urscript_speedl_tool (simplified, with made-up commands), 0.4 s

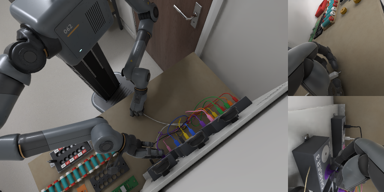R 7 669 5, 99 13 -10, -13 99 -7, 1, tips 16 38 122, 24 56 125, 6 54 124, -14 42 57. L -96 909 232, 15 98 -16, 40 9 91, 10, tips 17 -28 108, 26 -65 109, 6 -44 75, -13 -40 67. Base. Camera 911, -7 94 33, 100 8 0

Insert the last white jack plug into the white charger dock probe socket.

right: speedl(in_tool([-0.029, 0.007, -0.020, 0.01, 0.00, 0.01]), a=5)
right: rq_move(255)
right: set_thumb([0.000, 0.000, 0.000])
right: set_index([0.000, 0.000, 0.000])
right: set_middle([0.000, 0.000, 0.000])
right: set_ring([0.000, 0.000, 0.000])
left: speedl(in_tool([0.000, 0.000, 0.000, 0.00, 0.00, 0.00]), a=5)
left: rq_move(227)
left: set_thumb([0.000, 0.000, 0.000])
left: set_index([0.000, 0.000, 0.000])
left: set_middle([0.000, 0.000, 0.000])
left: set_ring([0.000, 0.000, 0.000])
set_base([0.000, 0.000, 0.000])
